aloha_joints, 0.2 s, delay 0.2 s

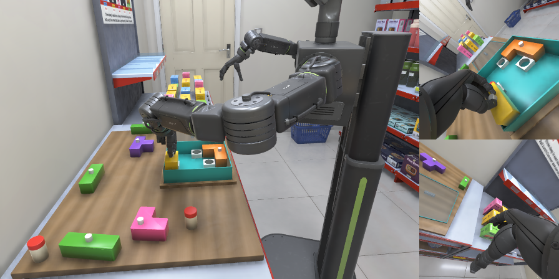R joints 118 92 -103 133 -105 74 -137, 418 -336 242, 0 0 -100, 100 0 0, 81, tips 13 -10 103, 18 89 104, 3 90 105, -11 90 102, -24 88 86. L joints 76 68 -84 101 112 -57 -52, 488 250 114, 3 -2 -100, -26 96 -2, 6, tips 13 -31 104, 20 -50 105, 5 -49 105, -9 -35 47, -18 -35 43. Torso joints 692. Base. Camera 151 944 490, 26 -88 -40, -96 -28 -2
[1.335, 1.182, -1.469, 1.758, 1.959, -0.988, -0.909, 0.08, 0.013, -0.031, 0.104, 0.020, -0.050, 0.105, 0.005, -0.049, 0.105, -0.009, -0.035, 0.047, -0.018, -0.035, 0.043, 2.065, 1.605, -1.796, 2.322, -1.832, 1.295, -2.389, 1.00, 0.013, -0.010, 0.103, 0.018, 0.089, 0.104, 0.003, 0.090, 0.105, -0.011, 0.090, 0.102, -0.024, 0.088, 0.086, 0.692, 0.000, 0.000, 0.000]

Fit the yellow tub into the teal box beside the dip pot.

[1.310, 1.176, -1.474, 1.747, 1.954, -0.967, -0.927, 0.00, 0.014, -0.044, 0.100, 0.019, -0.043, 0.103, 0.004, -0.043, 0.102, -0.009, -0.035, 0.047, -0.018, -0.035, 0.043, 2.065, 1.605, -1.796, 2.322, -1.832, 1.295, -2.389, 1.00, 0.013, -0.010, 0.103, 0.018, 0.089, 0.104, 0.003, 0.090, 0.105, -0.011, 0.090, 0.102, -0.024, 0.088, 0.086, 0.692, 0.000, 0.000, 0.000]
